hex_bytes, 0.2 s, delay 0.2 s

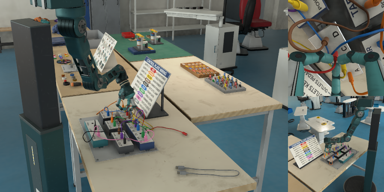R -101 848 1867, -1 100 -1, -75 1 66, 10, tips 0 -15 136, 11 6 134, -11 6 135. Base. Camera 1744, 0 37 93, 100 0 0

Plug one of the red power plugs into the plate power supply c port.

8108026B9800800800C9B8008397FD7DD7F28007EE804808800800800
